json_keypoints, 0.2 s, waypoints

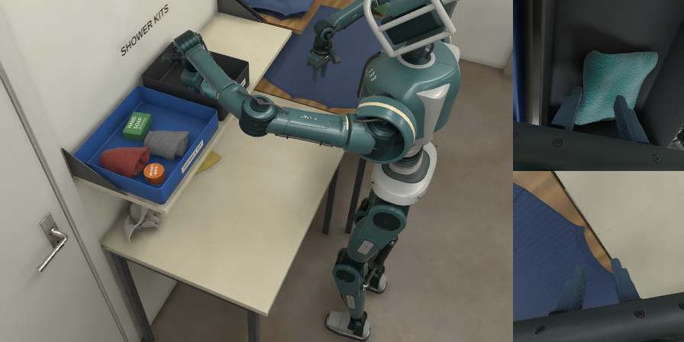R 389 -331 937, -1 1 -100, 33 94 1, 34. L 604 150 1183, 0 -30 -95, 1 -95 30, 44. Base. Camera -87 1227 2255, 28 -59 -76, -91 -42 -1
{"right": {"points": [389.9, -332.5, 1057.4, 380.1, -357.0, 937.2, 398.1, -305.7, 937.6]}, "left": {"points": [603.9, 186.0, 1297.5, 604.0, 119.5, 1192.6, 603.5, 180.5, 1173.4]}, "base": [0.0, 0.0, 0.000]}

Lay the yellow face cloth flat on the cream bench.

{"right": {"points": [389.8, -332.6, 1057.6, 380.0, -357.1, 937.4, 398.0, -305.7, 937.8]}, "left": {"points": [600.8, 186.4, 1318.2, 602.3, 124.5, 1210.6, 602.1, 186.2, 1194.1]}}
